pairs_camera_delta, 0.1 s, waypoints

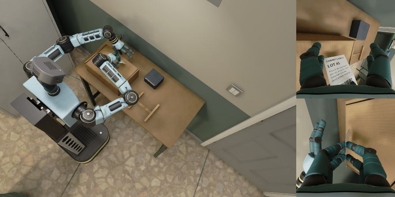R -224 -278 1452, 35 -18 92, -53 77 35, 0, tips 18 -5 130, 19 7 129, -19 7 129, -19 -5 130. L -168 -327 1514, 47 57 67, 75 14 -64, 112, tips 18 66 131, 19 -66 131, -19 -66 131, -19 66 131. Base. Camera 1486, 10 -38 -92

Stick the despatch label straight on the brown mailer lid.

R: position x=-44 y=-14 z=+9 rotation rx=+0.0 ry=-0.5 rz=-0.2 thumb thumb_x=+0 thumb_y=+7 thumb_z=-4 index index_x=+0 index_y=-8 index_z=-4 middle middle_x=+0 middle_y=-10 middle_z=-5 ring ring_x=+0 ring_y=+14 ring_z=-8 | L: position x=+1 y=+1 z=+0 thumb thumb_x=+0 thumb_y=+0 thumb_z=+0 index index_x=+0 index_y=+0 index_z=+0 middle middle_x=+0 middle_y=+0 middle_z=+0 ring ring_x=+0 ring_y=-1 ring_z=+0 | base forward=+0 left=+0 turn_left=+0.0
